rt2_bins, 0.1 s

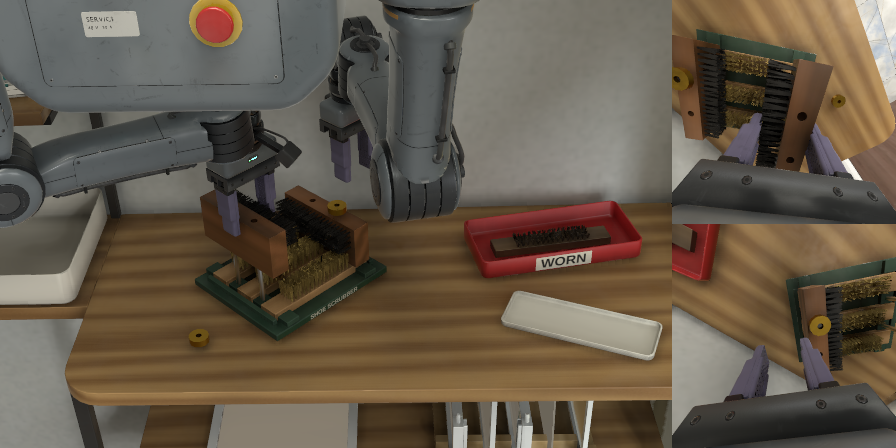R 437 -133 154, -1 0 -100, -74 68 1, 43. L 298 15 155, 0 0 -100, -74 68 0, 55. Base. Camera -925 -237 985, 82 8 -57, 7 -100 -5

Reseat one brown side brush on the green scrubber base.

0 128 128 128 128 128 128 140 128 128 126 128 128 128 131 128 128 128
